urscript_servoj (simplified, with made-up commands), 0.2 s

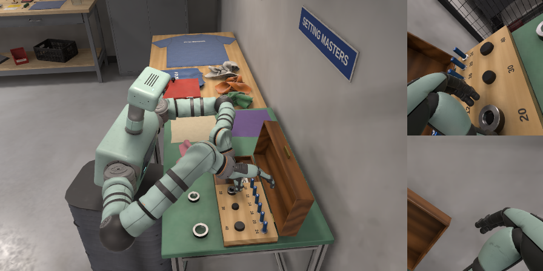R joints 109 94 -55 107 -117 81 -159, 563 -281 1164, 30 16 -94, 95 5 31, 81, tips 13 -10 103, 18 89 104, 3 90 105. L joints 98 41 -65 112 90 -84 73, 485 -52 921, 0 0 -100, -69 72 0, 50, tips 12 -8 105, 18 -71 105, 4 -71 105. Torso joints 143. Base. Camera 539 -955 1847, -14 79 -60, 99 16 -2
right: servoj([1.8975, 1.6397, -0.9598, 1.8744, -2.0333, 1.4153, -2.7690])
right: rq_move(0)
right: set_thumb([0.013, -0.010, 0.103])
right: set_index([0.018, 0.089, 0.104])
right: set_middle([0.003, 0.090, 0.105])
left: servoj([1.7155, 0.7239, -1.1305, 1.9628, 1.5666, -1.4602, 1.2712])
left: rq_move(96)
left: set_thumb([0.012, -0.008, 0.105])
left: set_index([0.018, -0.071, 0.105])
left: set_middle([0.004, -0.071, 0.105])
set_torso([0.143])
set_base([0.000, 0.000, 0.0000])

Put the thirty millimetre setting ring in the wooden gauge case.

right: servoj([1.8973, 1.6389, -0.9601, 1.8735, -2.0333, 1.4154, -2.7691])
right: set_thumb([0.013, -0.011, 0.103])
left: servoj([1.7263, 0.7261, -1.1265, 1.9571, 1.5832, -1.4641, 1.2670])
left: set_index([0.018, -0.070, 0.105])
set_base([0.000, 0.000, 0.0001])
